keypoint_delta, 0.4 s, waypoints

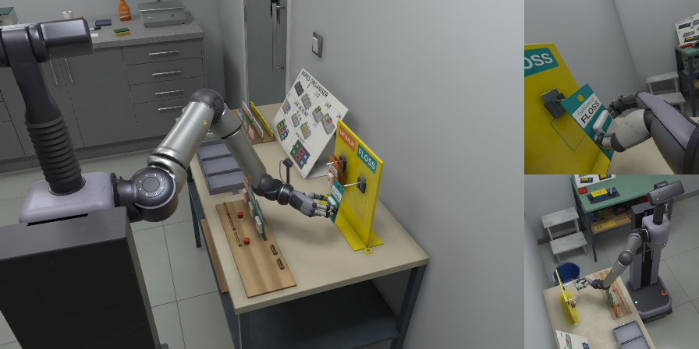R 185 769 954, 91 31 28, 30 -1 -95, 35, tips 12 16 104, 19 63 105, 5 63 105, -8 36 47. Base. Camera 1744, -1 57 82, 100 1 0

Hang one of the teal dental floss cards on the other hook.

R514509504507484489499486517t502514498i499494499m500493499r500500500 B500500500
